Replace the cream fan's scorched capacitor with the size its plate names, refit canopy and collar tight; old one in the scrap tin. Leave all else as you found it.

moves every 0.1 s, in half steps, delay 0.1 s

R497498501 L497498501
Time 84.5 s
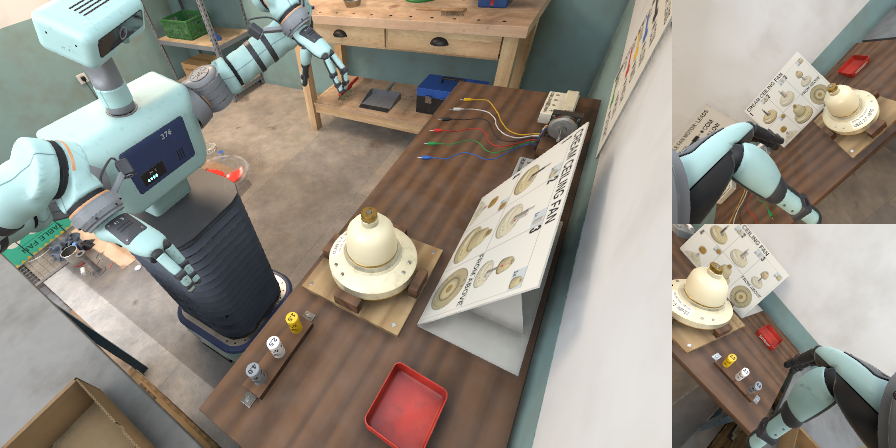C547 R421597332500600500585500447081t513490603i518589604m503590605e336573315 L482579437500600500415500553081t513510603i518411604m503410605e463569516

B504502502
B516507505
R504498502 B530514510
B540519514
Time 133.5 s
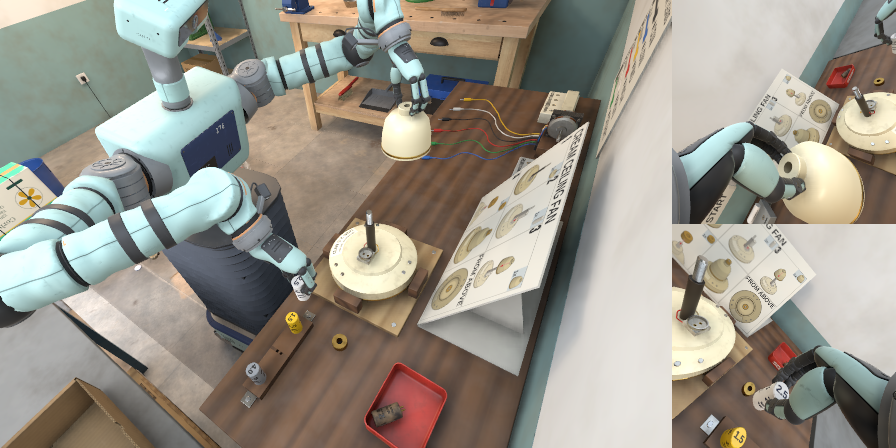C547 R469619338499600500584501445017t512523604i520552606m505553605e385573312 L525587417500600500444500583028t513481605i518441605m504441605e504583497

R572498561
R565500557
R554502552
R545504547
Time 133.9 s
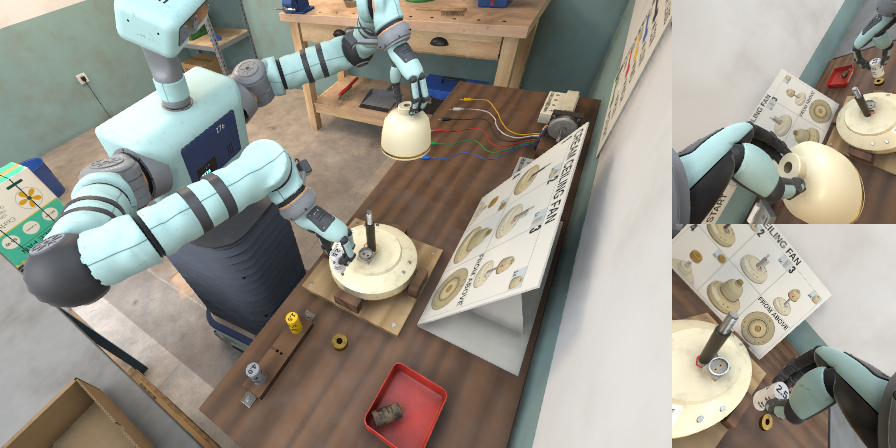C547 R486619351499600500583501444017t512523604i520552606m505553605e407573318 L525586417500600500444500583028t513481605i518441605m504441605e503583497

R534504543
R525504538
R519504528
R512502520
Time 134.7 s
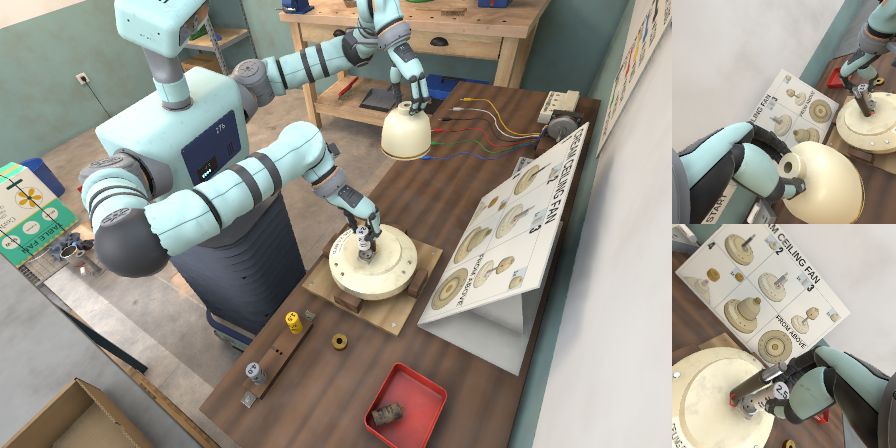C547 R497622364500600500583500444017t512523604i520552606m505553605e421573327 L525586417500600500444500583028t513481605i518441605m504441605e503583498

hold
hold
hold
R496498498
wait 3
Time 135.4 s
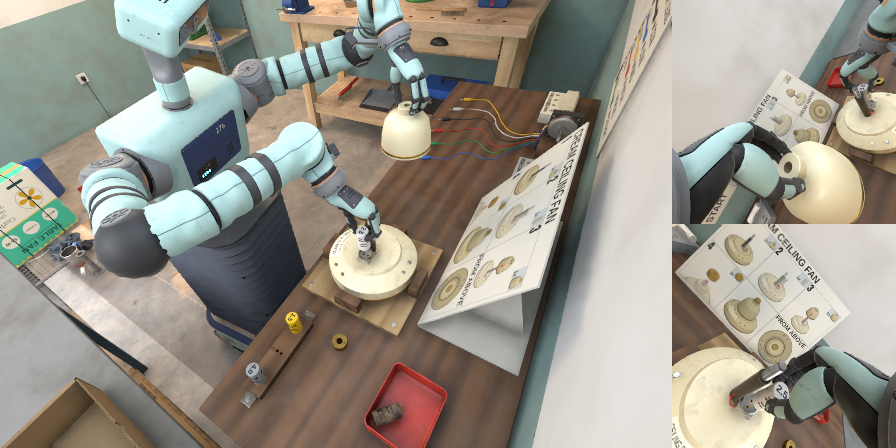C547 R497622364500600500583500444017t512523604i520552606m505553605e421574327 L525586417500600500444500583028t513481605i518441605m504441605e503583498

R497506501
R499512502
R500512500
R498510499t502526490
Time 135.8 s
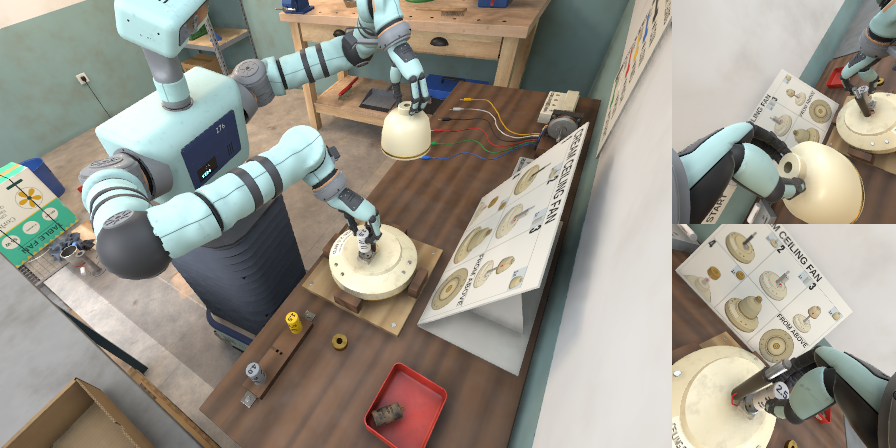C547 R497624364500600500583500444017t512523604i520552606m505553605e421574327 L525586417500600500444500583028t513481605i518441605m504441605e503583498

R497506501
R497502501
R497500501
hold
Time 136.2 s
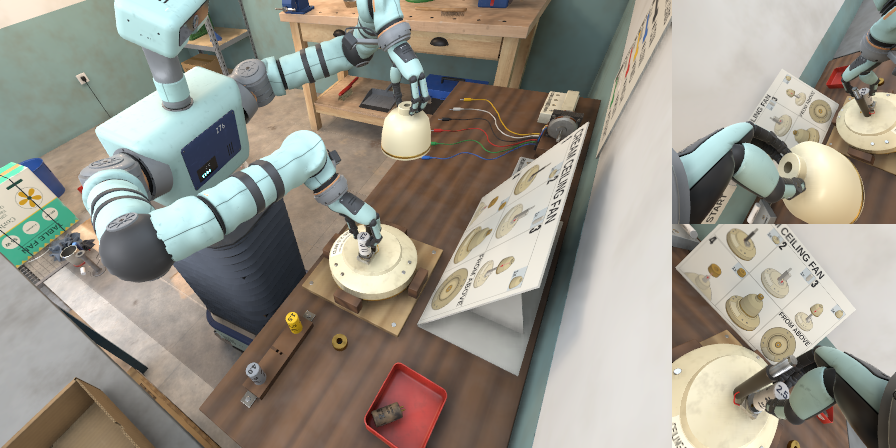C547 R497626364500600500583500444017t512523604i520552606m505553605e421576326 L525586417500600500444500583028t513481605i518441605m504441605e503583498

hold
R497496501500502500500
R499498502
R499500502
R499502502
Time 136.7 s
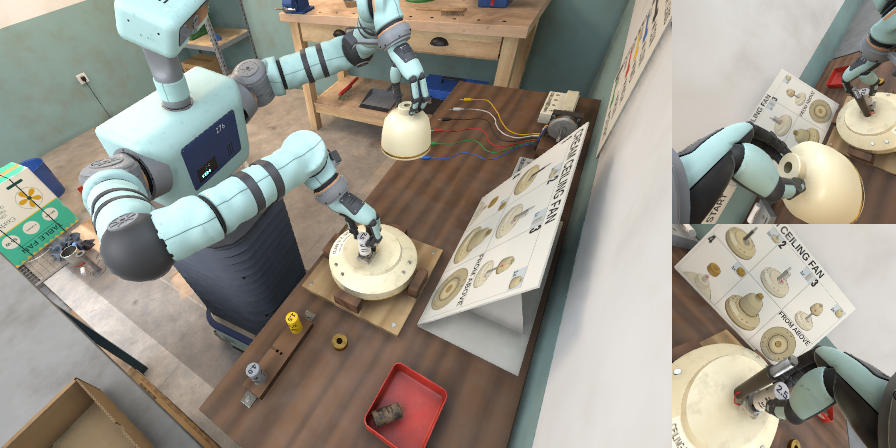C547 R497626364500600500583500444017t512523604i520552606m505553605e422576327 L525586417500600500444500583028t513481605i518441605m504441605e503583498

R497504501
R497504501
R497504501
R497506501
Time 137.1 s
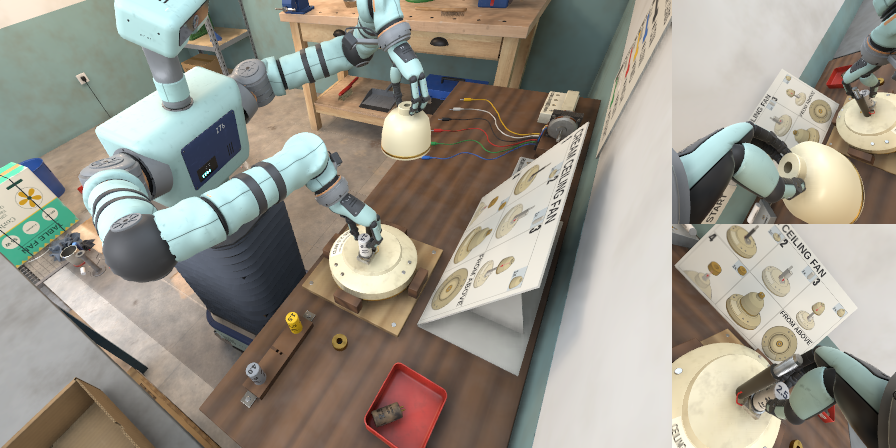C547 R497627364500600500583500444017t512523604i520552606m505553605e422576327 L525586417500600500444500583028t513481605i518441605m504441605e503583498

R497510501
R498512499
R496514498
R496516498
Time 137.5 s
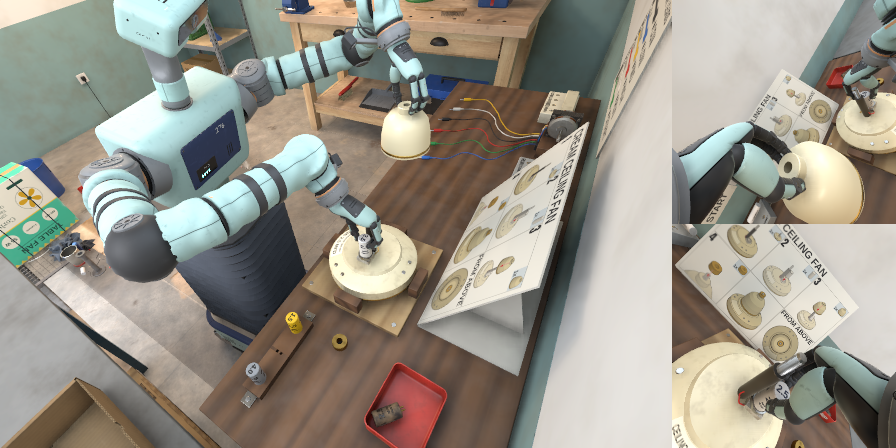C547 R497628365501600500583499444017t512523604i519552606m505553605e422577327 L525586417500600500444500583028t513481605i518441605m504441605e503583498

R496518498
hold
hold
hold
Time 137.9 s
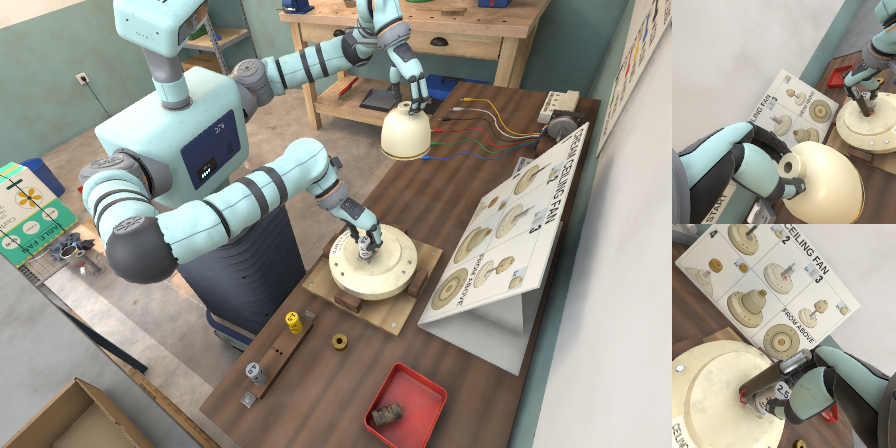C547 R497630364501600500583500444017t512523604i519552606m504553605e422578327 L525586417500600500444500583028t513481605i518441605m504441605e504583497

R497512501
hold
R498514499
R498516499
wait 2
R497508501t502514496i499493497m500493497
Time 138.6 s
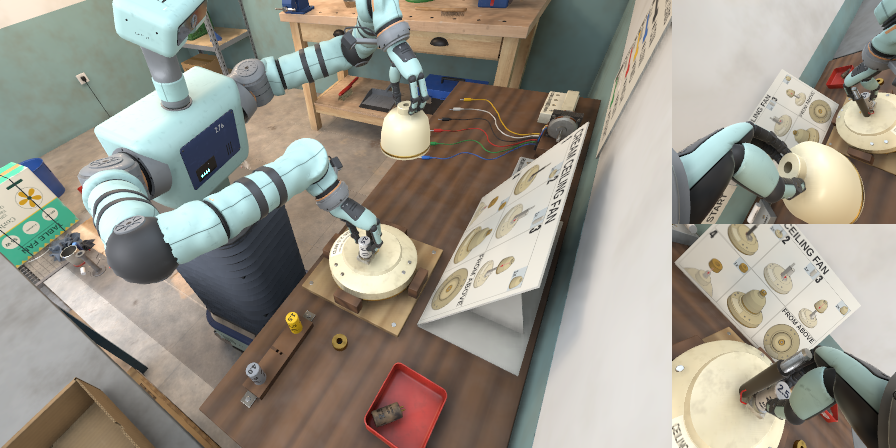C547 R497630364501600500583499444017t512523604i519552606m504553605e423578327 L525586417500600500444500583028t513481605i518441605m504441605e503583497

R497502501t500501500i500499500m500499500
R497502501t500499500i500501500m500501500
R497500501t500499500i500502500m500501500
R496492500t500499500i500502500m500502500 Lm501506498
